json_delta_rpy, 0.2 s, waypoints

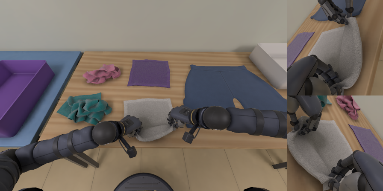R 378 -140 856, -1 0 -100, 76 64 -1, 0, tips 17 44 122, 22 58 125, 5 59 125, -12 53 122, -28 55 110. L 357 39 816, 4 -2 -100, -75 66 -4, 1, tips 16 -42 122, 21 -58 125, 5 -57 124, -13 -53 122, -28 -55 109. Base. Head 0 52. Camera 125 0 1394, 62 0 -78, 0 -100 0

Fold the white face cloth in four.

{"right": {"position": {"x": 2.3, "y": 1.1, "z": 4.8}, "rotation": {"roll": 0.0, "pitch": 1.3, "yaw": -0.5}, "thumb": {"thumb_x": 1.9, "thumb_y": 22.8, "thumb_z": -11.9}, "index": {"index_x": -2.1, "index_y": -16.0, "index_z": -6.4}, "middle": {"middle_x": 0.2, "middle_y": -9.1, "middle_z": -4.1}, "ring": {"ring_x": 0.0, "ring_y": -0.1, "ring_z": 0.0}, "little": {"little_x": 0.1, "little_y": 0.0, "little_z": 0.0}}, "left": {"position": {"x": 4.4, "y": 2.0, "z": 17.2}, "rotation": {"roll": 0.3, "pitch": 0.3, "yaw": 0.0}, "grip": 0.00, "thumb": {"thumb_x": 2.9, "thumb_y": -23.0, "thumb_z": -11.1}, "index": {"index_x": -1.7, "index_y": 18.4, "index_z": -6.8}, "middle": {"middle_x": 0.0, "middle_y": 8.2, "middle_z": -3.0}, "ring": {"ring_x": 0.0, "ring_y": 2.3, "ring_z": 0.0}, "little": {"little_x": -0.1, "little_y": 2.1, "little_z": 0.0}}, "head": {"pan": -0.1, "tilt": -0.1}}
